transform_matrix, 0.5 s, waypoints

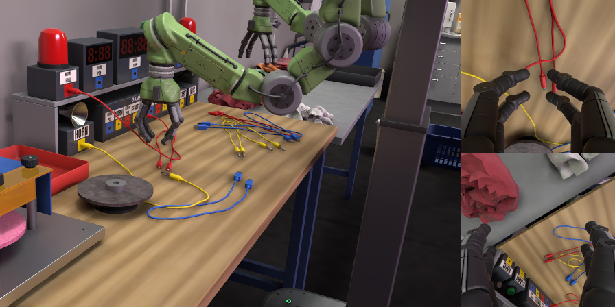R 441 -399 189, 0 0 -100, -87 50 0, 126, tips 18 -74 147, 18 74 147, -18 74 147, -18 -74 147. L 440 331 72, 1 -1 -100, -96 -27 -1, 23, tips 19 20 146, 18 -20 147, -18 -20 147, -18 20 147. Base. Camera -148 1423 461, 32 -89 -32, -93 -37 9
right matrix: -0.501 -0.866 -0.004 0.441 -0.866 0.501 -0.001 -0.399 0.003 0.003 -1.000 0.189; gripper: 0.126; thumb: 0.018 -0.074 0.147; index: 0.018 0.074 0.147; middle: -0.018 0.074 0.147; ring: -0.018 -0.074 0.147
left matrix: 0.274 -0.962 0.009 0.440 -0.962 -0.274 -0.014 0.331 0.016 -0.005 -1.000 0.072; gripper: 0.023; thumb: 0.019 0.020 0.146; index: 0.018 -0.020 0.147; middle: -0.018 -0.020 0.147; ring: -0.018 0.020 0.147
base: 0.000 0.000 0.000

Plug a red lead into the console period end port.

left matrix: 0.377 -0.926 0.010 0.432 -0.926 -0.377 -0.011 0.323 0.014 -0.005 -1.000 0.044; gripper: 0.024; thumb: 0.019 0.019 0.146; ring: -0.018 0.021 0.146
